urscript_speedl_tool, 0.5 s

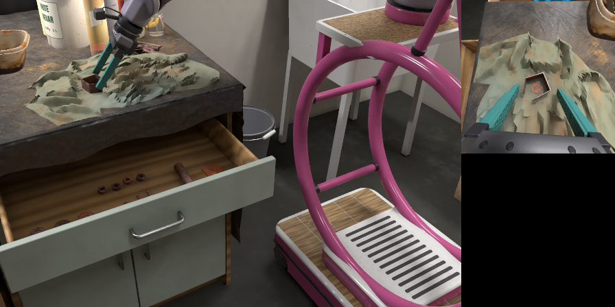R -342 587 1191, -55 81 -19, -32 0 95, 80. Camera 1498, 0 57 82, 100 -1 0

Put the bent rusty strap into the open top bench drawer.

speedl(in_tool([0.001, -0.001, 0.018, 0.00, 0.00, 0.00]), a=5)
rq_move(0)
